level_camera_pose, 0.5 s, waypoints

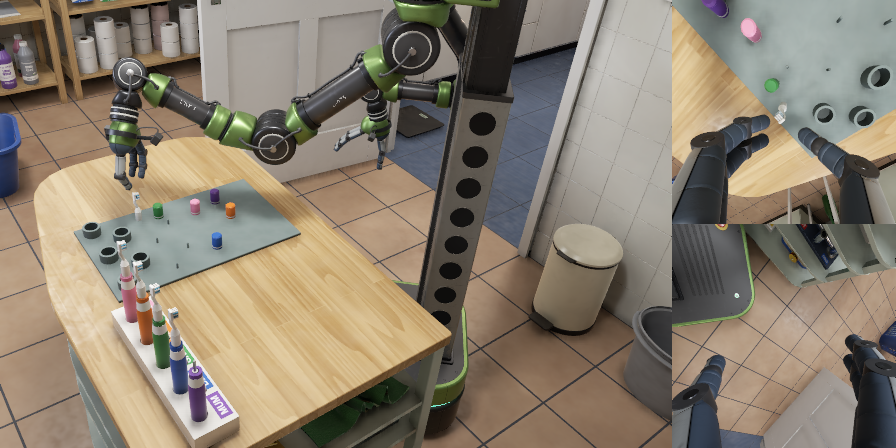R 140 1047 1795, -36 93 4, -92 -36 11, 126, tips 0 -75 146, 12 74 147, -12 74 147. L -420 851 1300, 2 100 6, -16 7 -98, 31, tips 0 24 145, 12 -24 147, -12 -24 146. Base. Camera 1806, 4 59 81, 100 -6 0
R535762699464593504408464511126t500500500i500500500m500500500 L395713575502600506484507402031t500500500i500500500m500500500 B500500500

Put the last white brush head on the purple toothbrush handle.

R535762699464593504408463511126 L395725576501600507484507402031m500500501
